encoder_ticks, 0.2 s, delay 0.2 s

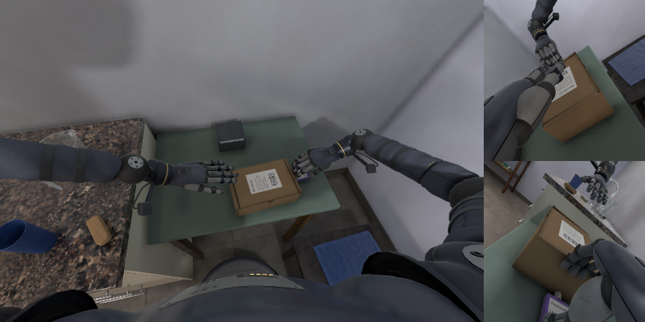R joints 41 57 -65 70 -44 76 69, 443 -281 59, -6 41 -91, -14 90 41, 64, tips 15 8 124, 21 87 125, 4 86 125, -12 87 122, -28 89 109. L joints 97 48 -136 120 -27 6 98, 377 74 134, -1 -26 -96, -15 95 -26, 29, tips 56 -104 74, 27 -144 96, 5 -151 105, -18 -145 97, -40 -123 85. Torso joints 770. Base. Head -6 56. Camera 121 -8 670, 56 -6 -83, -11 -99 0
2517,2692,1309,2848,1545,2913,2836,64,15,8,124,21,87,125,4,86,125,-12,87,122,-28,89,109,3156,2589,500,3414,1739,2113,3165,29,56,-104,74,27,-144,96,5,-151,105,-18,-145,97,-40,-123,85,770,0,0,2048,1979,2685

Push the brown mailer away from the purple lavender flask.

2508,2685,1303,2900,1532,2861,2867,64,15,8,124,21,87,125,4,86,125,-12,87,122,-28,89,109,3155,2590,501,3413,1739,2115,3165,29,55,-104,75,27,-144,96,5,-154,102,-18,-145,98,-40,-123,85,770,0,0,2048,1977,2685
